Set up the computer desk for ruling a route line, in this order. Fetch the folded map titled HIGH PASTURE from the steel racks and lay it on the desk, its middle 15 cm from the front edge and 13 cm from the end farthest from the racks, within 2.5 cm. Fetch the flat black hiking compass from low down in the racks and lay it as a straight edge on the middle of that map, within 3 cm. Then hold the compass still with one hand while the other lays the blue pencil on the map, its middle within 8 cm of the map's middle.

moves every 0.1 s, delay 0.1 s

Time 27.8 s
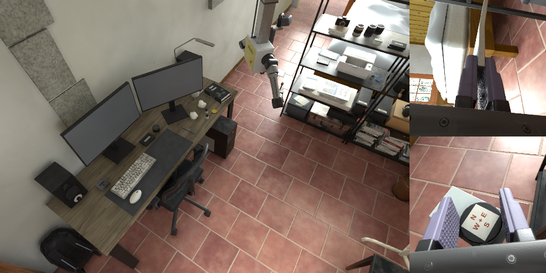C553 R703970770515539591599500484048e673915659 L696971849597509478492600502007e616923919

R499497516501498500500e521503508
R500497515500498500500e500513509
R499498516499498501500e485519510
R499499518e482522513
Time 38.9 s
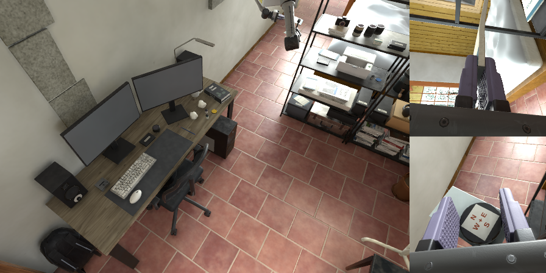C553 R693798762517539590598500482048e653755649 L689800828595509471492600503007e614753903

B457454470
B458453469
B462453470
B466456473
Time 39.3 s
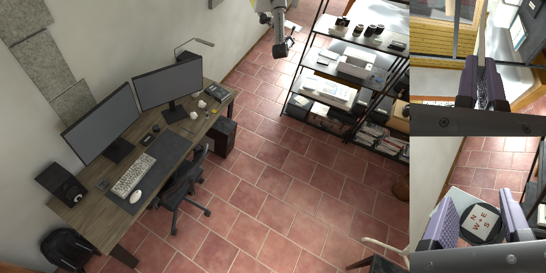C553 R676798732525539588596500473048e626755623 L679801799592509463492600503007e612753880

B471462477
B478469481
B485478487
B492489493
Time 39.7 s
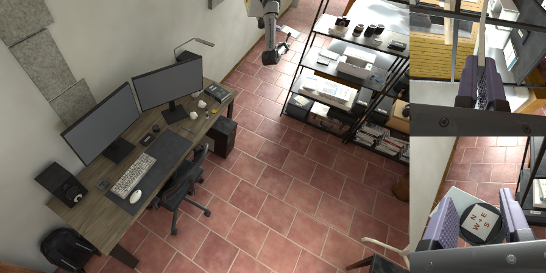C553 R665798713530539587594500467048e609755608 L672800779590509457492600504007e610753865

B497496497
B498497498
B495492495
B491486492
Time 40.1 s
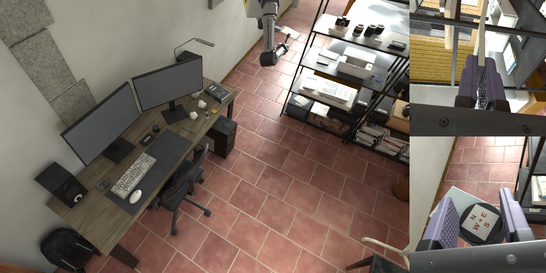C553 R664798711531539587594500466048e606755605 L671800777590509456492600504007e610753863

B488481489
B485477487
B482473484
B480468481
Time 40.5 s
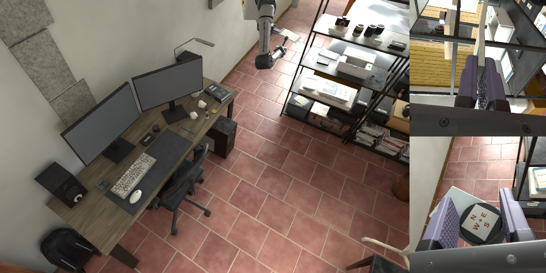C553 R656798699534539585593500463048e595755596 L666800764588509453492600504007e608753853

B479463479
B477459477
B475455475
B474451473
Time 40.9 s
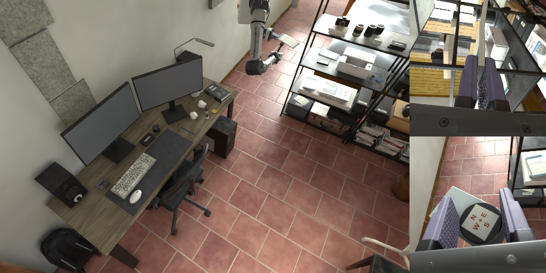C553 R644798677540539583590500456048e575755578 L658800742584509447493600505007e606753834

B473447472
B473444470
B473441468
B474438467
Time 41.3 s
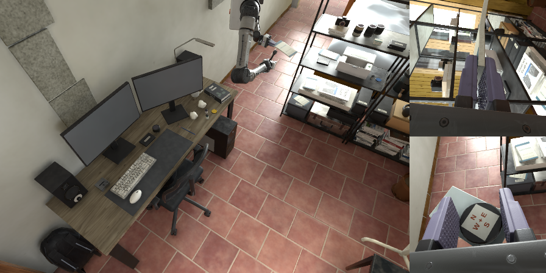C553 R626798648548539579585500448048e549755557 L646800711579509439493600505007e603753808

B475435467
B475432466
B477431466
B479430465
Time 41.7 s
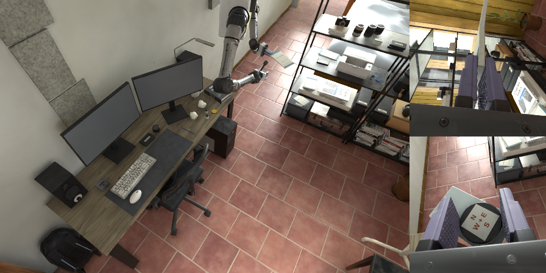C553 R605798616555539573580500440048e519755533 L632800677572509432494600506007e599753777

B480430465
B482429465
B485429466
B487431466
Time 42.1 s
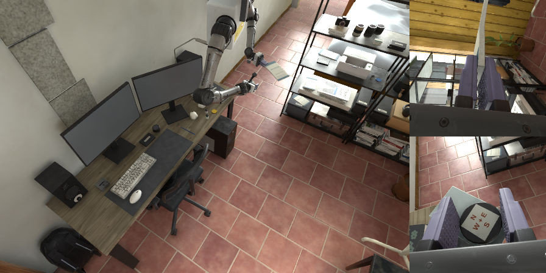C553 R583798583563539567573500431048e489755509 L616800640565509424494600507007e594753744

B488433467
R500500501 B490434468
B493438470
B495441471
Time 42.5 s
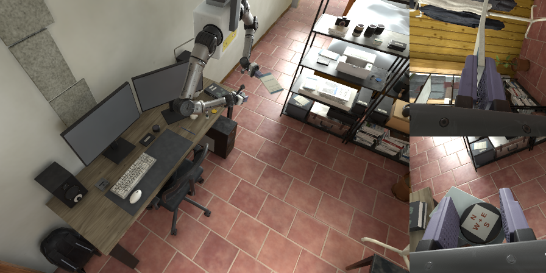C553 R562798553569539560566500425048e461755490 L601800607557509418495600507007e589753713

B497444473
B498448475
B498452476
B499457478
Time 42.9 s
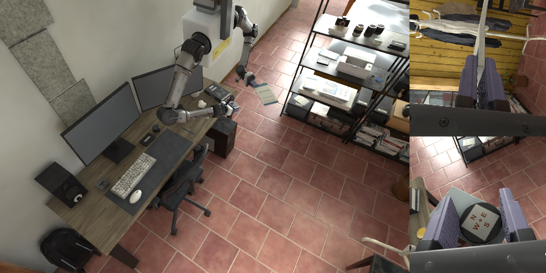C553 R545798530574539555560500420048e440755475 L588800581550509414496600508007e585753687

B501461481
B501466484
B501472486
B502477488
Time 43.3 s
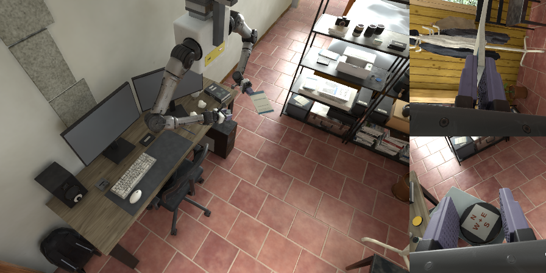C553 R534798516576539551555500417048e426755465 L579800564546509412496600508007e582753670

B501483491
B500488494
B501493497
B501497498
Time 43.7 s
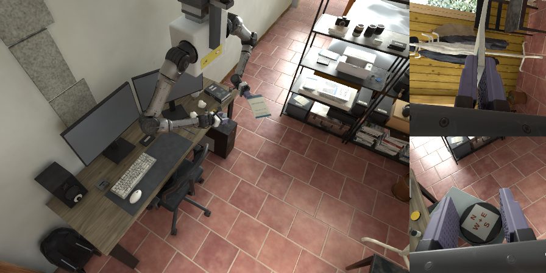C553 R530798510578539549554500416048e420755462 L576800558544509411496600508007e581753663

B500496498
B500491495
B501484492
B502478489
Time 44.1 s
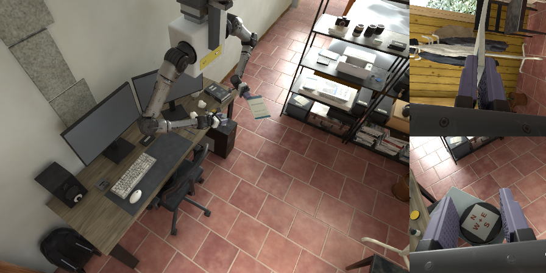C553 R527798507578539548552500415048e417755460 L574800554543509410496600508007e580753659

B503473487
B504468484
B505462481
B505458479
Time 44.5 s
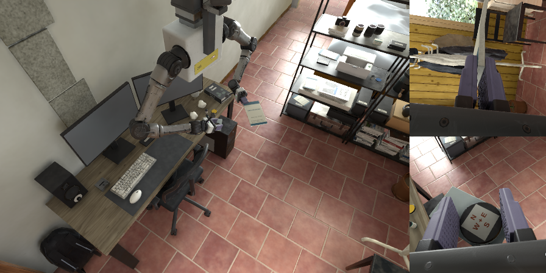C553 R517798493581539544548500412048e404755452 L566800538538509408497600508007e577753643

B506454477
B509450475
B510445473
B511441471
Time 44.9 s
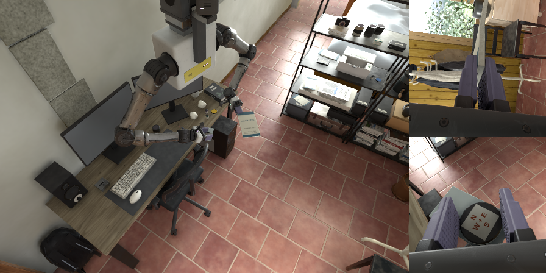C553 R501798472584539538542500409048e385755439 L553800513531509405498600508007e571753617

B514439469
B516436468
B518434467
B521433466
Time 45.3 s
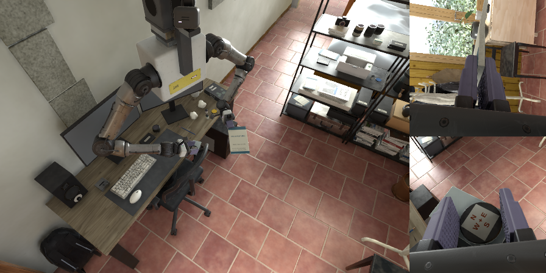C553 R478798445587539530533500405048e360755424 L534800481522509403498600509007e563753583

B523432466
B524432465
B526432465
B528433465
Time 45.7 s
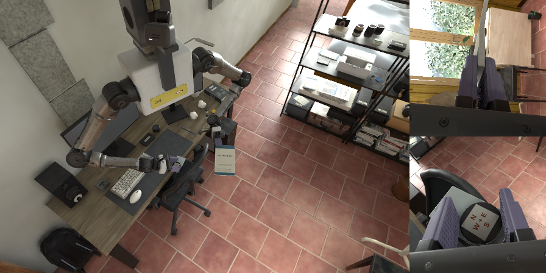C553 R454798416590539521522500403048e334755408 L513800446512509401499600509007e553753544

B530434465
B532435465
B532438466
B533440467
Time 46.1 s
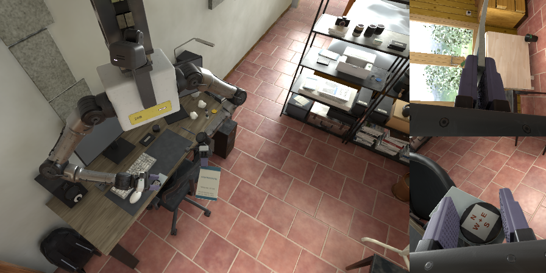C553 R429798388591539511512500401048e310755392 L492800411501509400500600509007e541753505

B533444469
B533447470
B532451471
B531455472
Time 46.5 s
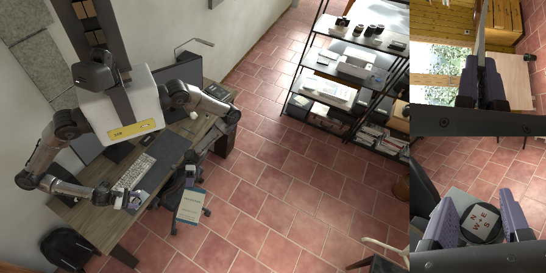C553 R408798364592539502503500400048e289755380 L472800381492509401501600509007e530753470

B530458474
B529462477
B527467479
B523471482
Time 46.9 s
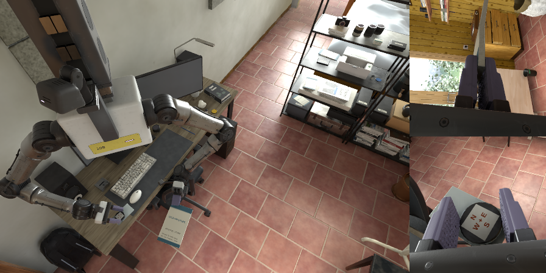C553 R391798346592539496495500400048e274755370 L457800358485509402501600508007e521753443

B520475484
B518480486
B515484489
B511488492
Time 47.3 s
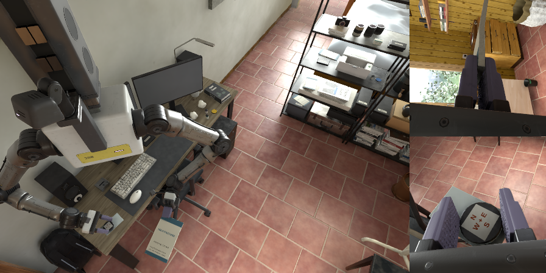C553 R382798336592539492491500400048e266755365 L448800345480509402502600508006e515753427

B507492495
B503496497
hold
hold
